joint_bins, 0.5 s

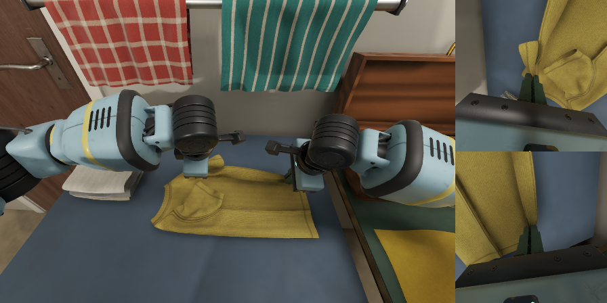R joints 103 40 -77 113 61 -86 -20, 533 -145 822, 32 8 -94, 95 -1 32, 3. L joints 112 25 -82 108 59 -101 -7, 537 96 862, 38 14 -91, -92 -4 -39, 3. Torso joints 339. Base. Head 3 46. Camera 217 4 1241, 70 4 -72, 5 -100 0

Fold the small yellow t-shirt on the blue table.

122 133 119 158 92 122 153 1 107 142 131 178 101 124 197 3 128 128 128 128 128 128
